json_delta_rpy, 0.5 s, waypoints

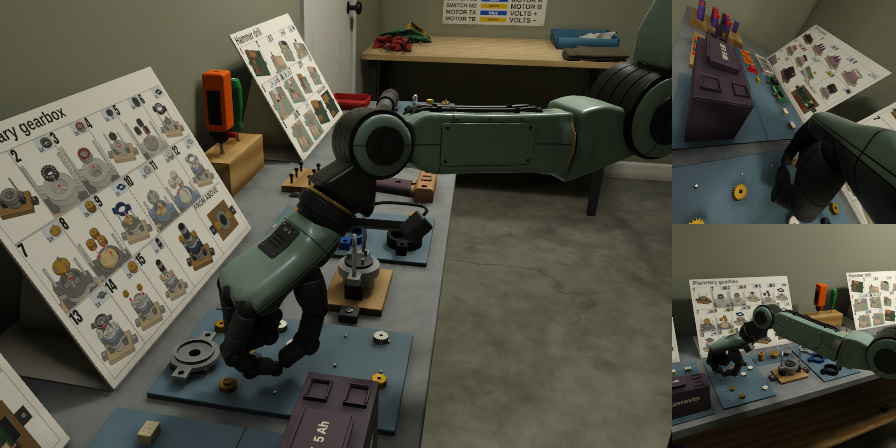R 708 118 21, 6 2 -100, 94 35 6, 0, tips 23 41 129, 25 67 131, 8 52 85, -13 49 75. Camera 753 659 437, -19 -89 -42, -98 21 0

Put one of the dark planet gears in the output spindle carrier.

{"arm": {"position": {"x": -1.9, "y": -2.6, "z": 8.3}, "rotation": {"roll": 0.0, "pitch": 0.1, "yaw": 0.3}, "thumb": {"thumb_x": 0.7, "thumb_y": 4.7, "thumb_z": -2.3}, "index": {"index_x": 0.7, "index_y": -4.1, "index_z": -2.3}, "middle": {"middle_x": 0.0, "middle_y": -0.1, "middle_z": -7.3}, "ring": {"ring_x": 0.0, "ring_y": 1.3, "ring_z": -5.3}}}
